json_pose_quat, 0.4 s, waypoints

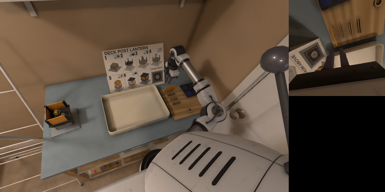R 720 -304 134, 0 0 -100, -100 8 0, 18. Base. Camera 206 117 789, 54 -27 -80, -34 -93 9
{"arm": {"position": [0.720, -0.304, 0.134], "rotation": [0.001, 0.680, -0.733, -0.001], "gripper": 0.018}, "base": [0.000, 0.000, 0.000]}

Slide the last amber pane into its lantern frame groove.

{"arm": {"position": [0.723, -0.343, 0.097], "rotation": [0.002, 0.705, -0.710, 0.000]}}
